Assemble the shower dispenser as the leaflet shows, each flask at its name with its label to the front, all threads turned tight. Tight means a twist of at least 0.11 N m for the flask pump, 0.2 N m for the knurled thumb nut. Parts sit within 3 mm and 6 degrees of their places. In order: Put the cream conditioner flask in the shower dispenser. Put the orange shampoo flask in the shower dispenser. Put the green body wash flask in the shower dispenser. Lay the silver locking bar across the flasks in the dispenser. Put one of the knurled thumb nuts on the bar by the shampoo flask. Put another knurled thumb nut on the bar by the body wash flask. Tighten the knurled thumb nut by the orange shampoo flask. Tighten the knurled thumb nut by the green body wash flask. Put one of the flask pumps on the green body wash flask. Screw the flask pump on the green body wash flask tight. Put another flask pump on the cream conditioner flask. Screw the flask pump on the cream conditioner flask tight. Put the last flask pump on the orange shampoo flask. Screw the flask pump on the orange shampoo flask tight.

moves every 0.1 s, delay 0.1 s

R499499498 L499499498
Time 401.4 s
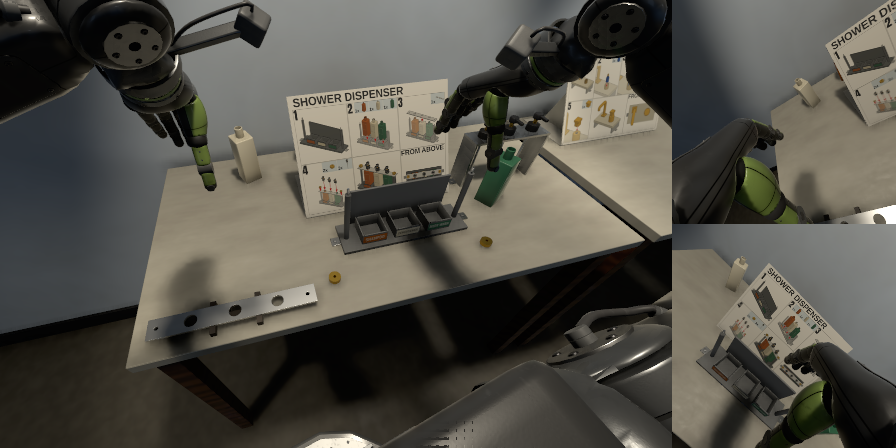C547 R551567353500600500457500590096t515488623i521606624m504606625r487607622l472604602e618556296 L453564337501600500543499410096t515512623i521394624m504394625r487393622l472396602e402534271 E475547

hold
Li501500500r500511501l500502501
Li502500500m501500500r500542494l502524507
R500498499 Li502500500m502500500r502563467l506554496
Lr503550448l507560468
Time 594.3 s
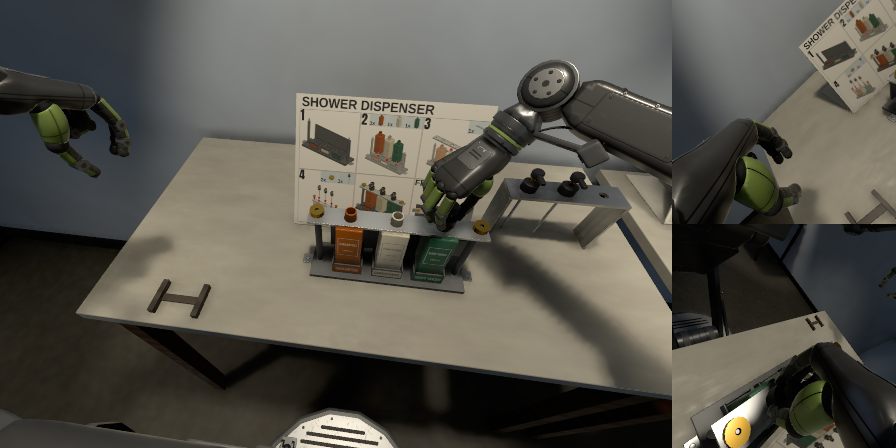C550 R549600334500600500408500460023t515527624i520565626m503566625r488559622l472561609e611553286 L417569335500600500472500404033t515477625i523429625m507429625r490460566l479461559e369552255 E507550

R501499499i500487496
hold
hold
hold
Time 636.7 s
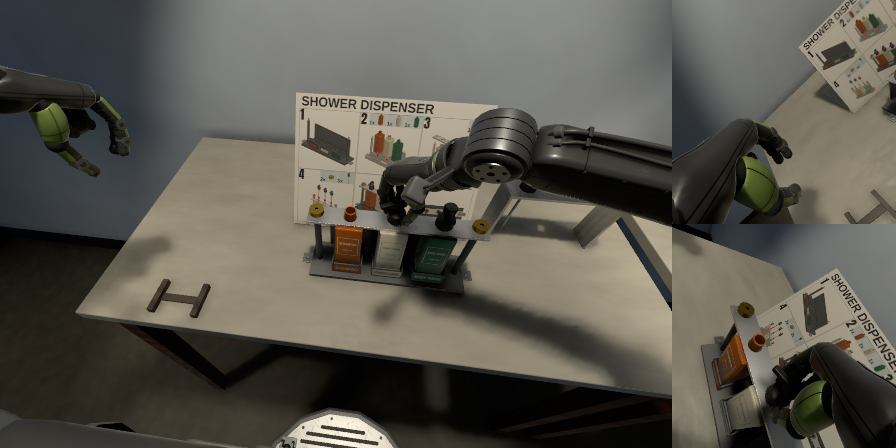C550 R527601338501600500449500586022t513528624i521567626m504563625r487559621l473561610e611554286 L417569335500600500472500404033t515477625i523429625m507429625r490460566l479461559e369552255 E507550

R498498500501549500500t506524492m500495498
R498498500501550500500t506523493i499484495e462495527
R498498501500550499500t506522493i499485495
R498498501500550499500t506521493m501496498e454490525
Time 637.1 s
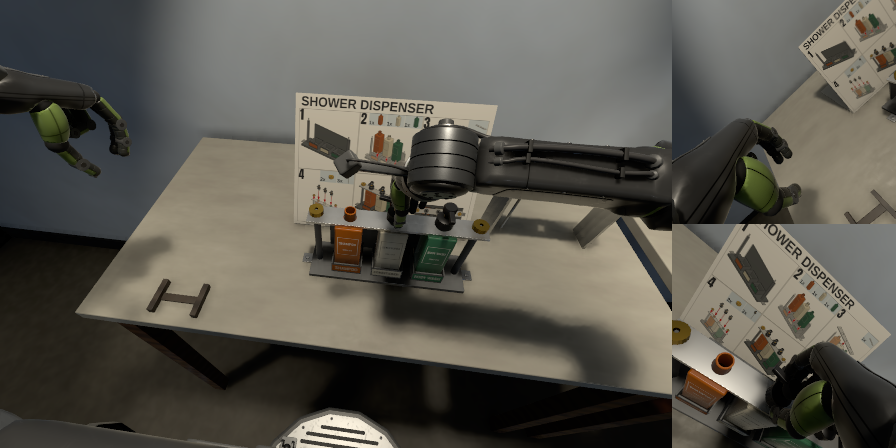C550 R527601338500600500520500598022t513527624i521567626m503563625r487559621l473561610e599552296 L417569335500600500472500404033t515477625i523429625m507429625r490460566l479461559e369552256 E507550

R498498501500550499500t507521494i499486496e453473520
R499498501500550499500e453461514
R499498502500550499500e453458508
R500497502501546500500e458464503
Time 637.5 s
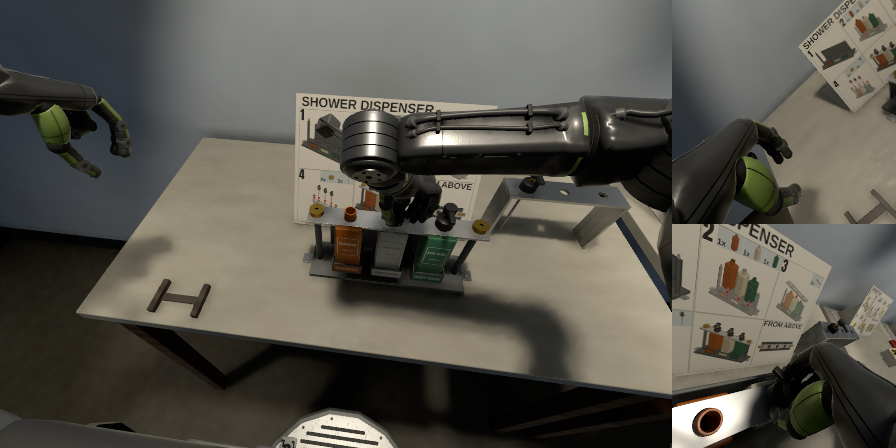C550 R527601338500600499581501558023t512527624i521567626m504564625r487559621l473561610e581543304 L417569335500600500472500404033t515477625i523429625m507429625r490460566l479461559e369552256 E507550

R500497502501528500500
hold
Rt509521494i500484496m500494498
R501497502500501500500
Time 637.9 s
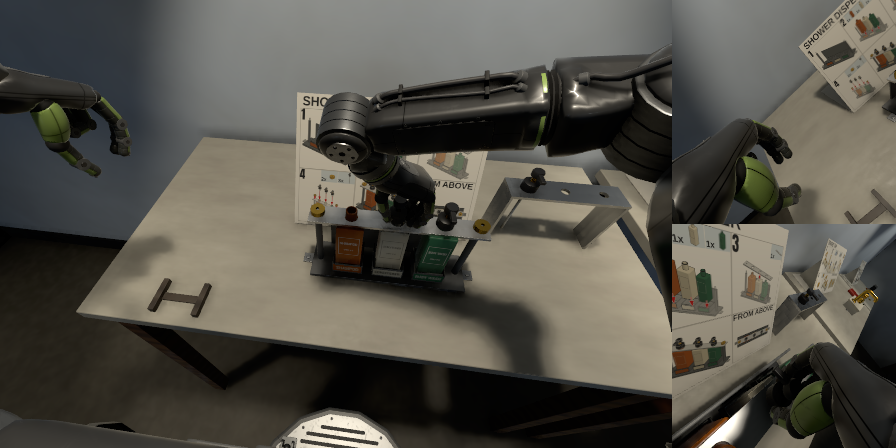C550 R527601338500600499596500528023t512528624i521567626m504564625r487559621l473561610e571534305 L418569335500600500472500404033t515477625i523429625m507429625r490460566l479461559e370551256 E507550

hold
hold
R501499500t509520494i498486495m501496498
hold
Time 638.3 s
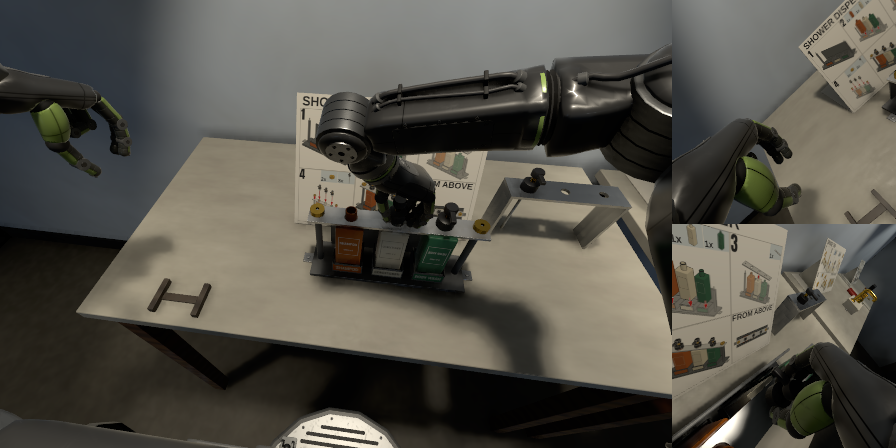C550 R527601338500600499596500528023t513527624i522566626m503563625r487559621l473561610e571534305 L418569335500600500472500404033t515477625i523429625m507429625r490460566l479461559e370551256 E507550

hold
hold
R500498502500499500500t506516496i500489497m500497499
R500497503t502506499i500496499m500499500e496494499
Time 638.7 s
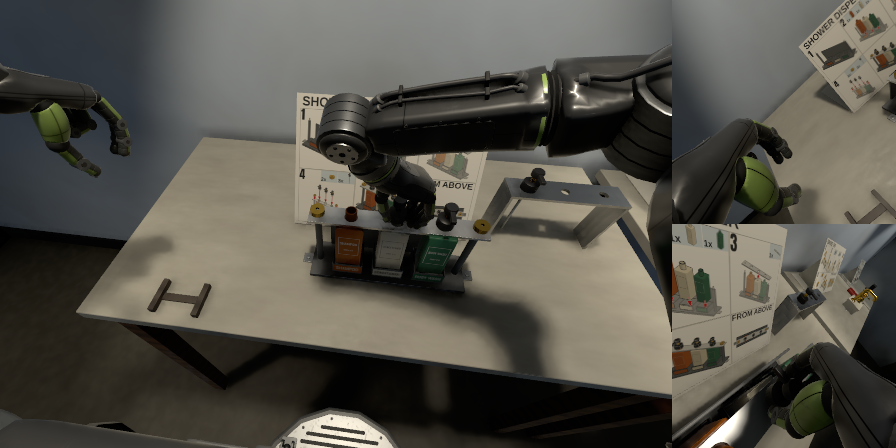C550 R527601338500600500596500528023t515527624i520567626m504563625r487559621l473561610e571534304 L418569335500600500472500404033t515477625i523429625m507429625r490460566l479461559e370551256 E507550

R500497503t500499500i500501500m500501500r500501500l500501500e494490498
R500497503500499500500t500497500i500503500m500503500r500503500l500503500e495491498
Rt501496500i500505500m500505500r500506500l500506500e497495499
Rt502488499i500512499m501513499r500517500l500515500
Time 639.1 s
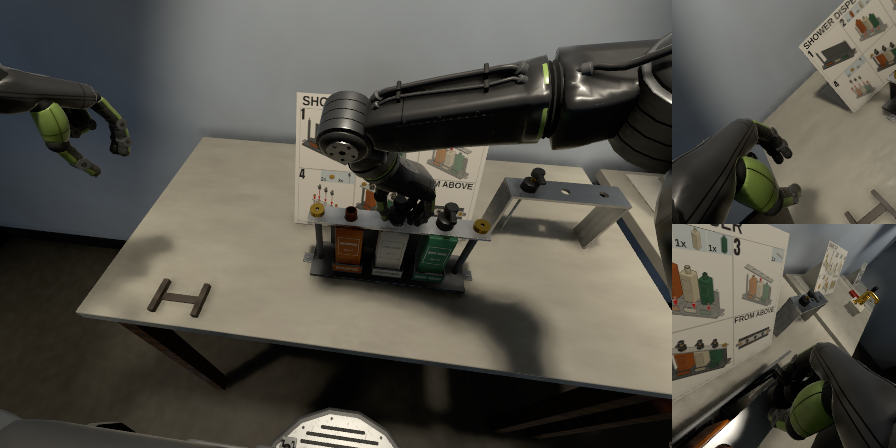C550 R527600339500600500596500529029t513523625i520569626m503567625r487561621l473563610e570531304 L418569335500600500472500404033t515477625i523429625m507429625r490460566l479461559e370551256 E507550

Ri500510500m501514500
R501499497500499500500t501494500i501506500m501509500r500511500l500512499
R501499498500498500500m500502500r500505500
R501499498499496500500t500501500m500499500
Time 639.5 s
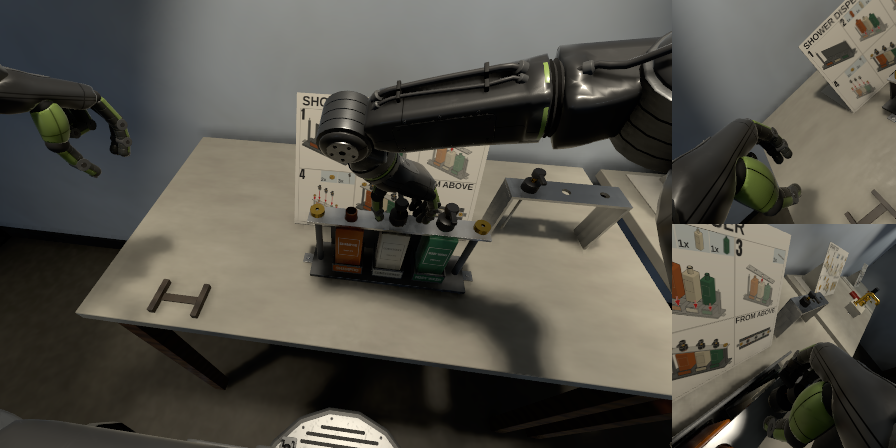C550 R527601339501600500595500530051t515513624i521579626m504580625r487577621l473579609e570530303 L418569335500600500472500404033t515477625i523429625m507429625r490460566l479461559e370551255 E507550

R501499498499491500500t500501500
R500499499500483501500t500501500l500501500
R500499499500467501500
R501499498500451500500
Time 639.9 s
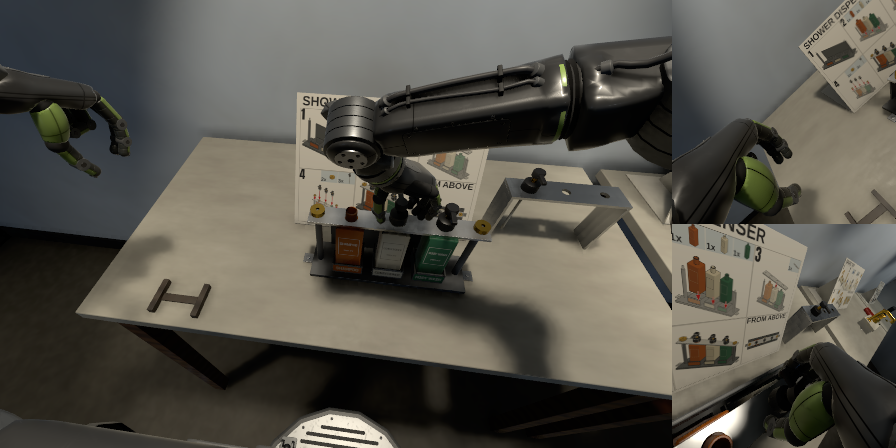C550 R527601339500600499587500550049t515514624i521579626m504579625r487579621l473581609e572530302 L418569335500600500472500404033t515477625i523429625m507429625r490460566l479461559e370551255 E507550

R502499497500445500500
R501499497500443501500
R501499497499443501500e547506477
R501500498500444500500
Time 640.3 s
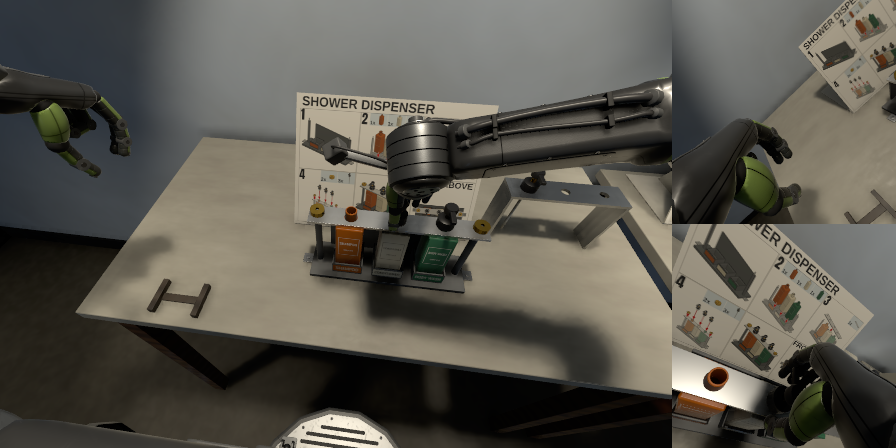C550 R527601338501600499521501598049t515515624i521579626m504579625r487579621l473582609e590529296 L418569335500600500472500404033t515477625i523429625m507429625r490460566l479461559e369551255 E507550

R501499498500450501500
R502500498500457501500e526507482
R502499499500461501500
R502499500500464501500
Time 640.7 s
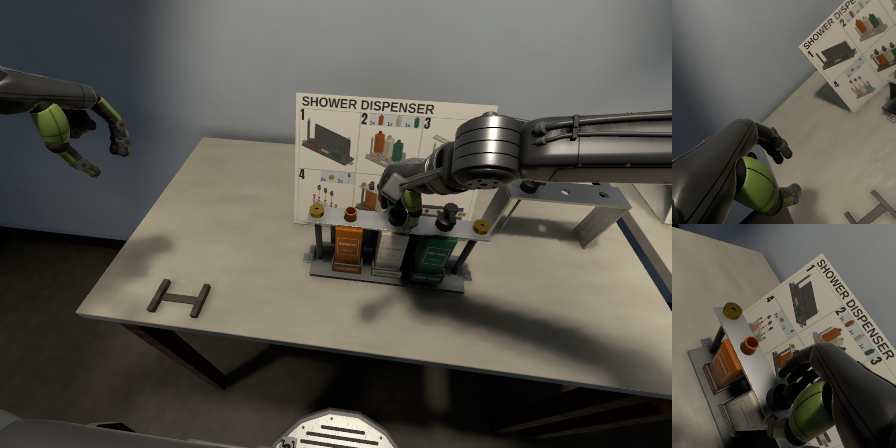C550 R527601338501600500450501587049t515515624i521579626m504579625r487579621l473582609e606533287 L417569335500600500472500404033t515477625i523429625m507429625r490460566l479461559e369552255 E507550

R502500500499466501500
R501499500500466501500e507525501
R501499499500464501500e506541505
R502500499500462500500e499550510
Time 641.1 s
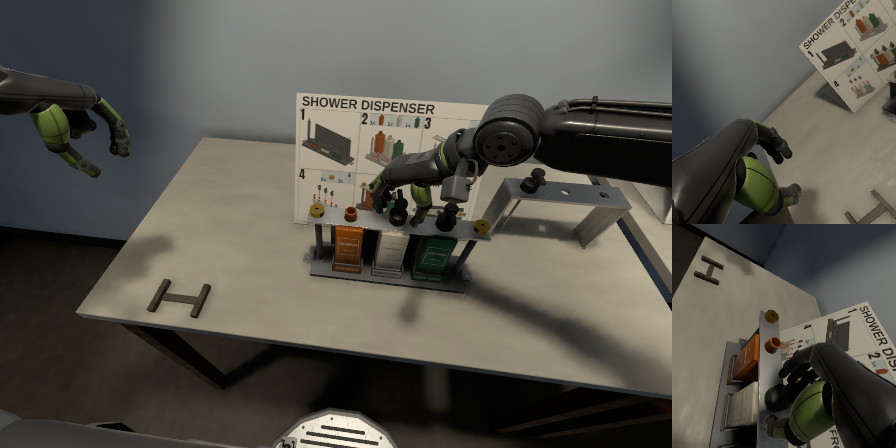C550 R527600338500600500414500550049t515515624i521579626m504579625r487579621l473582609e610539285 L417569335500600500472500404033t515477625i523429625m507429625r490460566l479461559e369552255 E507550

R502500499500460500500e490547515
R502501499500455500500
R501499499500450500500
R500497499500462500500
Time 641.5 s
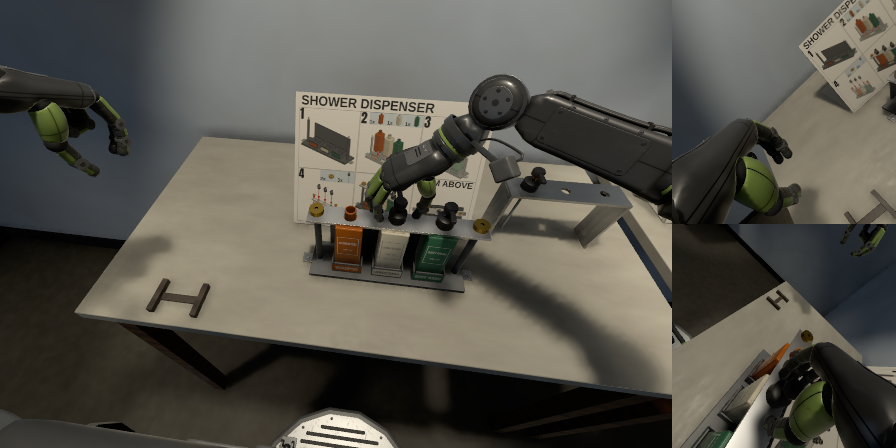C550 R528600338500600500401500488049t515515624i521579626m504579625r487579621l473582609e606556291 L417568335500600500472500404033t515477625i523429625m507429625r490460566l479461559e369552255 E507550

R500499499500484500500
hold
hold
hold
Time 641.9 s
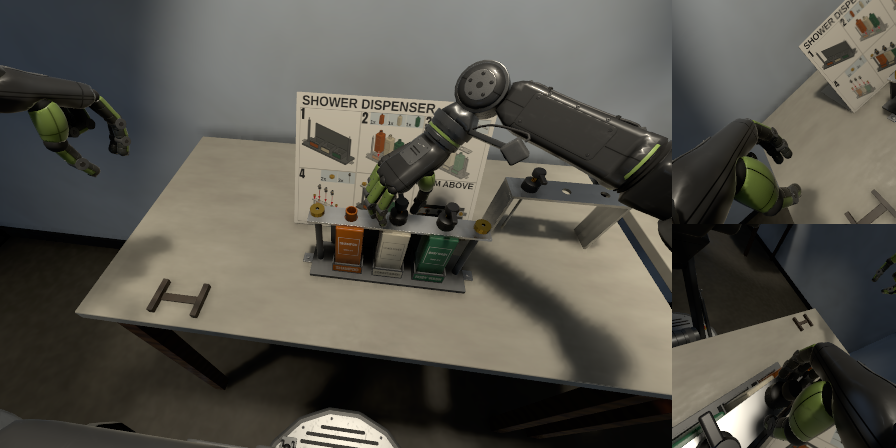C550 R528600338499600500407500464049t515515624i521579626m504579625r487579621l473582609e600558295 L418568335500600500472500404033t515477625i523429625m507429625r490460566l479461559e369551255 E507550

hold
R500499499500501500500t500508500i500491499m500492500r500492500l500491500
R500499499500503500500t500512500i500488499m500489500r500488500l500487500
R501499499500504500500t500512500i500488500m500488500r500488500l500488500
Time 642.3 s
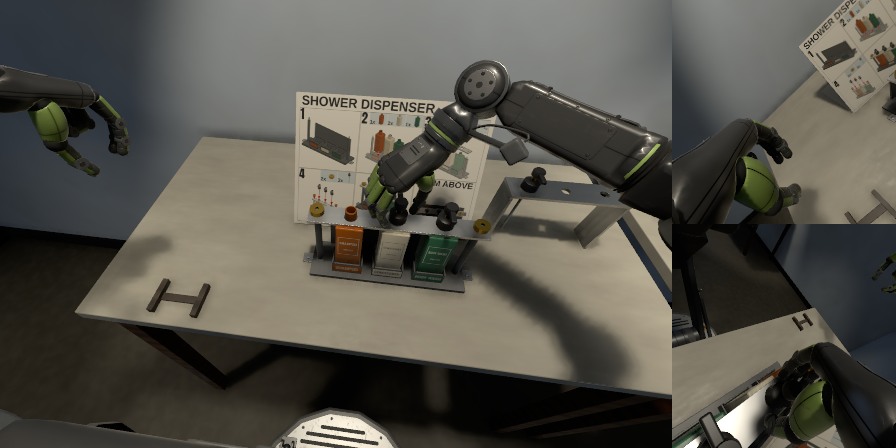C550 R527600338500600500406500465040t515519624i521574625m504574625r487575622l472576609e600558295 L417568335500600500472500404033t515477625i523429625m507429625r490460566l479461559e369551255 E507550

R502499499500504500500t500510500i500490500m500489500r500490500l500495500
R501499498501508500500t500503499i500499500m500500499r500497500l500497500
R501500498501516500500t502515495i499493497m500500498
R501500499500530500500t503526490i499488495m500497497
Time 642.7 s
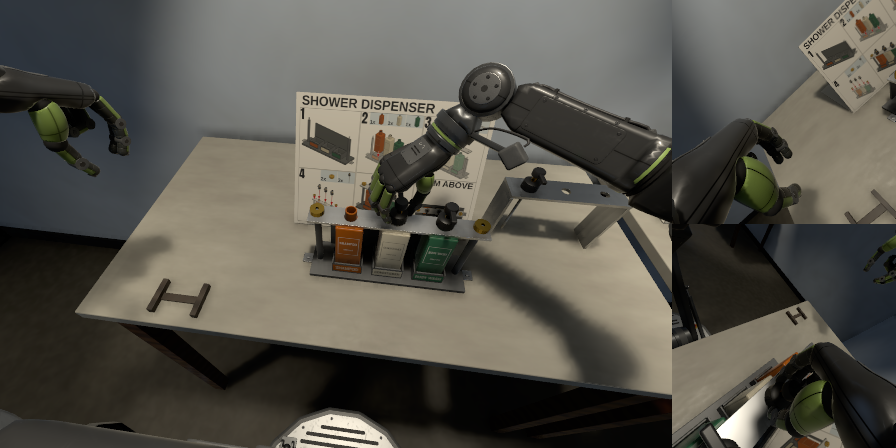C550 R527600338500600501403500476026t514526624i521568626m504566625r487564622l472568609e601558294 L417568335500600500472500404033t515477625i523429625m507429625r490460566l479461559e369551255 E507550

R500499499500541500500t504527490i499485495m500494498
R500499498501544500500t504526491i499482495m500492498r500498500l500498500e520485483
R499499498501541500500
R499499499500540500500
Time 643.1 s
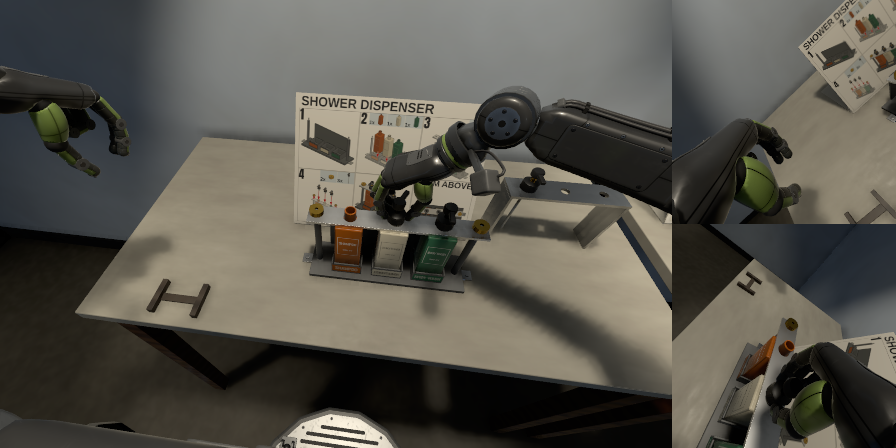C550 R527601338501600501406501534022t514529623i521569625m503565624r487564622l472566609e610555287 L417569335500600500472500404033t515477625i523429625m507429625r490460566l479461559e369552255 E507550

R499499499500539501500m501494498
R499499500500540501500e496494503
R499499500500542500500
R498499500500543499500
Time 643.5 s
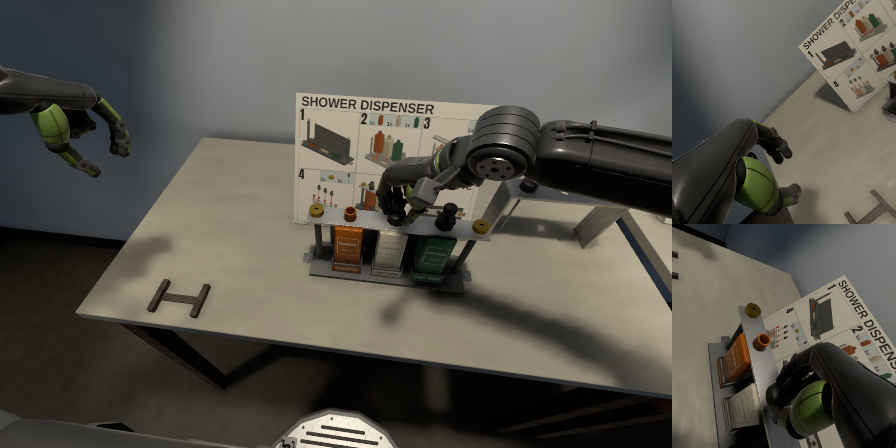C550 R527601338500600500442500581022t513529624i521568625m504565624r487563622l472565609e611550286 L417569335500600500472500404033t515477625i523429625m507429625r490460566l479461559e369552255 E507550

R498499500501546499500t506527490
R498498501501548500500
R498498501500549500500e463496526
R499498501500549499500
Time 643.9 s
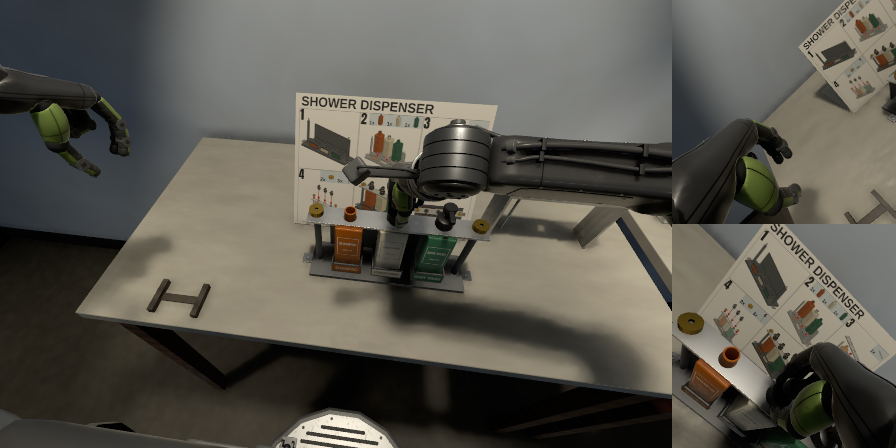C550 R527601338499600500507500600023t513528624i521567625m504565624r487563622l472565609e602549294 L417569335500600500472500404033t515477625i523429625m507429625r490460566l479461559e369552256 E507550

R499498501500548499500e455486522
R499498501500547499500t508527490e453471517
R500498502501537499500e462470510
R500498502501526499500e474479505
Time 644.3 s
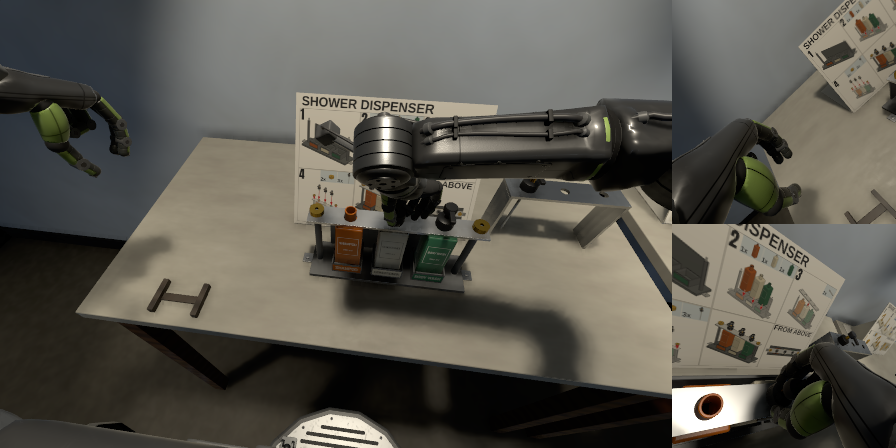C550 R527601338500600499570500572023t512529624i521567625m504565624r487563622l472565609e585543302 L417569335500600500472500404033t515477625i523429625m507429625r490460566l479461559e369552256 E507550

R501497502500520500500e480485503
R501498502500518500500e482488502
R501498502500517500500t509527490
R501497502500517500500e484494502
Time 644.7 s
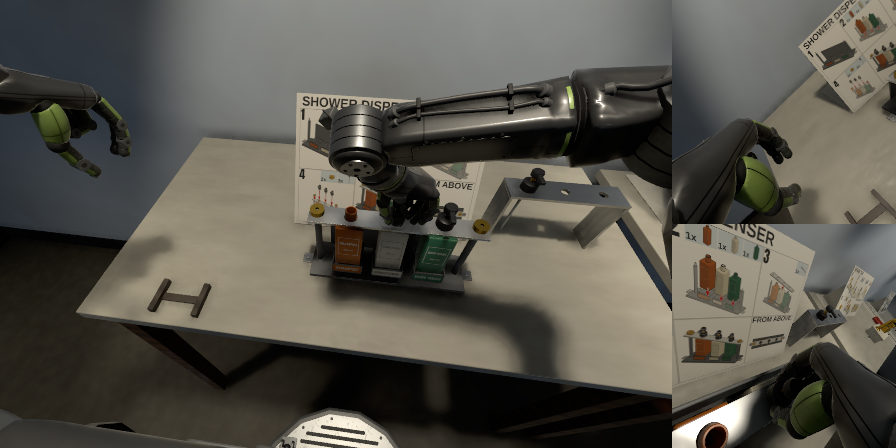C550 R527601338500600500587500548023t512529624i521567625m504565624r487563622l472565609e576535304 L418569335500600500472500404033t515477625i523429625m507429625r490460566l479461559e369551256 E507550

R501498502500518500500e483490501
R501498502500518500500
R501497502500518500500t511527490e485496502
R501497502500517500500e484493501
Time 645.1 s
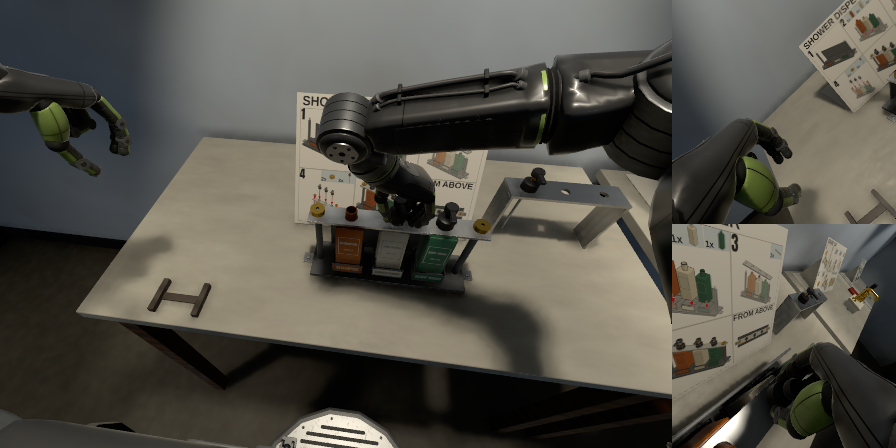C550 R527601338500600500597500524023t512529623i521567625m504566624r487563622l472565609e570533304 L418569335500600500472500404033t515477625i523429625m507429625r490460566l479461559e370551256 E507550

R502497502500514500500e487493500
R501499499500494500500e504503500
Rt513527490
hold
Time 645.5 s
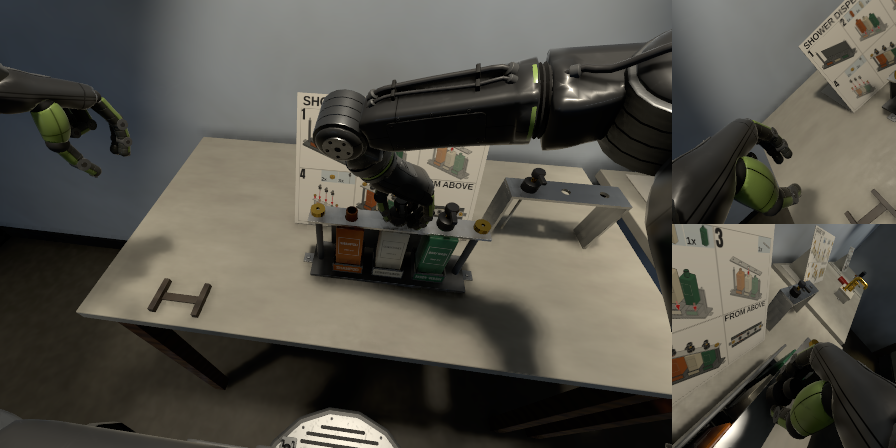C550 R527601338500600500598500521023t514529624i521568625m504565624r487563622l472565609e568532304 L418569335500600500472500404033t515477625i523429625m507429625r490460566l479461559e370551256 E507550

R501499501
hold
R501499501500504500500
R501499501500509500500e491495500
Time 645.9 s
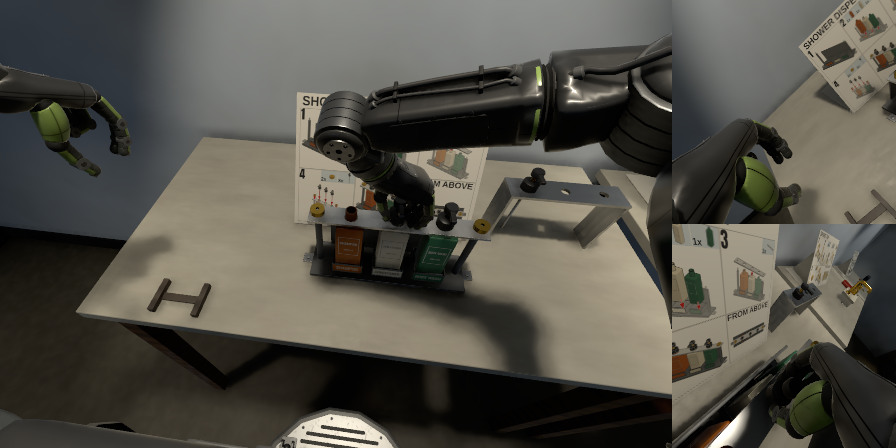C550 R527601338500600500598500521023t514529624i521568625m504565624r487563622l472565609e569532304 L418569335500600500472500404033t515477625i523429625m507429625r490460566l479461559e370551256 E507550

R501499501499510500500e489492499
hold
hold
hold
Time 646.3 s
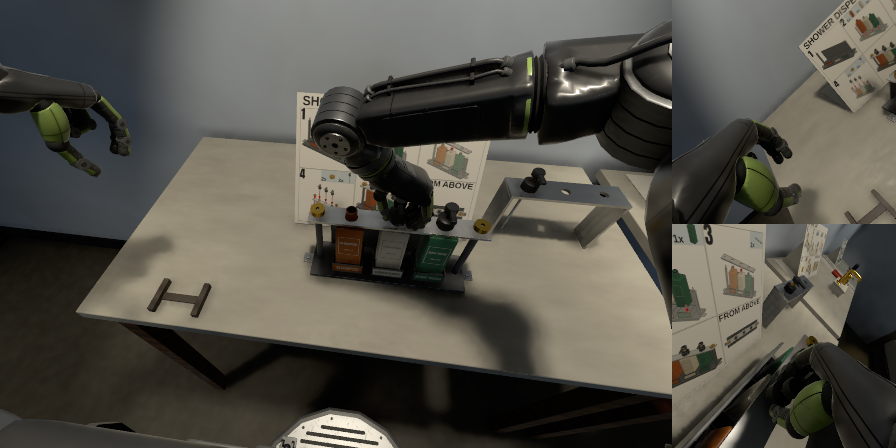C550 R527601338500600500599500512023t514529624i521568625m504565624r487563622l472565609e567530304 L418569335500600500472500404033t515477625i523429625m507429625r490460566l479461559e370551256 E507550

R501499499500500500500
hold
hold
R501499500
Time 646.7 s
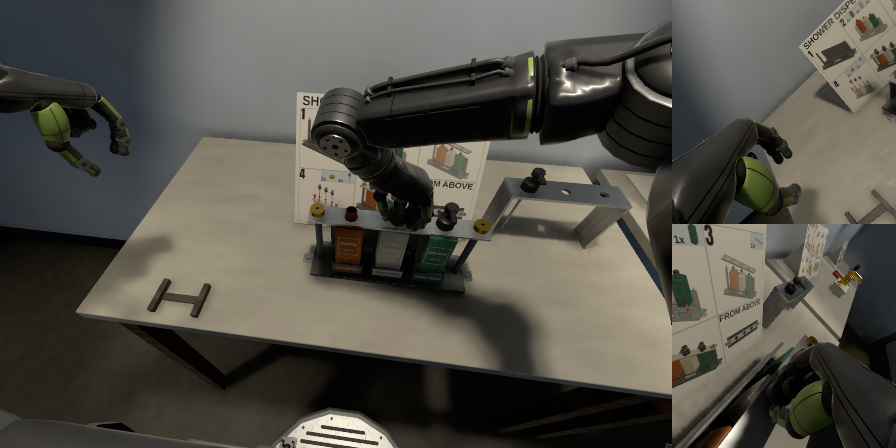C550 R527601338500600501599500512023t514529624i521568625m504565624r487563622l472565609e567530304 L418569335500600500472500404033t515477625i523429625m507429625r490460566l479461559e370551256 E507550

Rt507516495i499489497m500496499
Rt501503500i500498500m500499500
Rt500498500i500502500m500502500r500502500l500502500
Rt501497500i500504500m500504500r500504500l500504500
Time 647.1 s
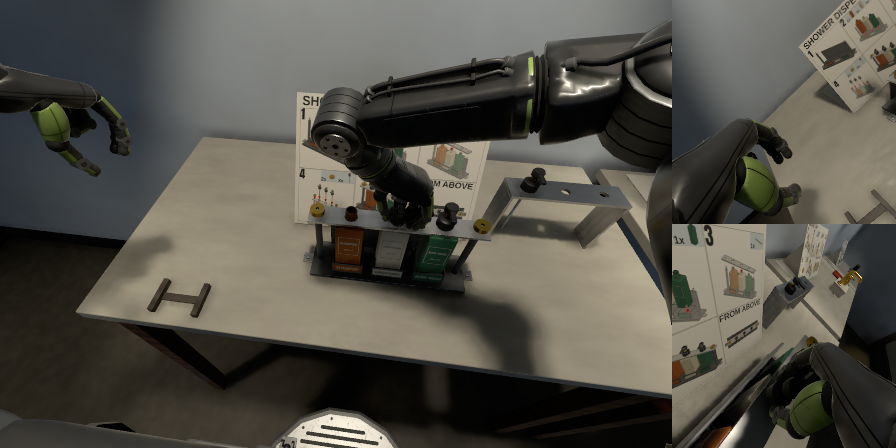C550 R527601338500600501599500512025t513527624i522568626m504566625r487563622l472565609e567530304 L418569335500600500472500404033t515477625i523429625m507429625r490460566l479461559e370551256 E507550

Rt502492500i500508500m500508500r500512500l500511500
Rt502487500i500510500m500512500r500514500l500513500
Rt501491500i500505500r500510500
Rm500504501l500505500
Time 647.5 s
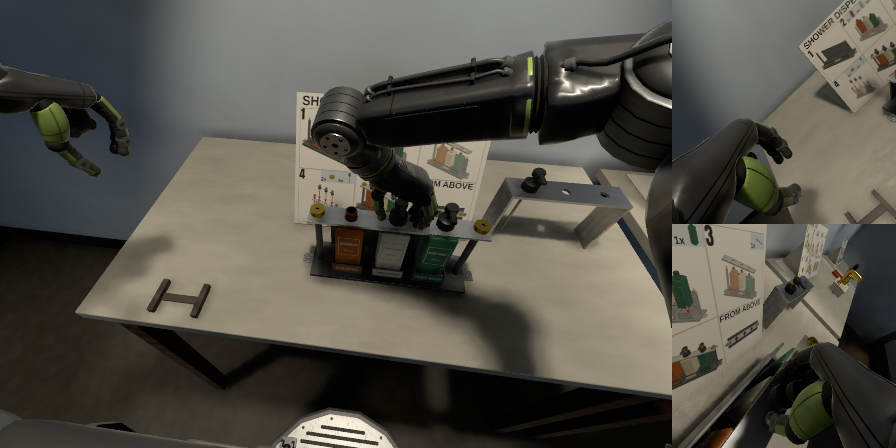C550 R527601338500600500599500512045t514517624i522578626m504577625r487576622l472577609e566530303 L418569335500600500472500404033t515477625i523429625m507429625r490460566l479461559e370551255 E507550

Rt500500501
hold
Rt500501500
hold
